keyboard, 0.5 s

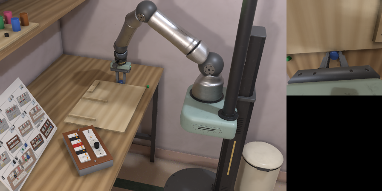R -106 980 1715, 0 100 0, -97 0 23, 29. Base. Camera 996, 1 53 85, 100 -2 0

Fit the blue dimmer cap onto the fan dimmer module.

> r13 x29
